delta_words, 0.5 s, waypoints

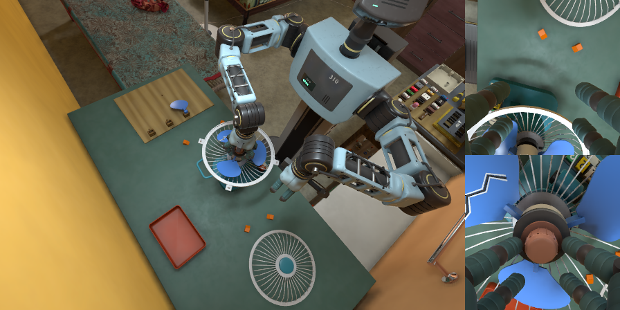R 105 722 368, 0 100 0, 95 0 -33, 32, tips 19 -24 131, 19 24 131, -19 24 131, -19 -24 131. L 234 641 216, 0 100 0, -69 0 -72, 55, tips 19 35 131, 19 -36 131, -19 -36 131, -19 36 131. Base. Camera 971, 10 89 43, 99 -11 0

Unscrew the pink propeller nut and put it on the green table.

R left 13 away 15 cw 62 close 9t500504500i500495500m500496500r500504500 L right 0 open 1t500500500i500500500m500500500r500500500 B500500500
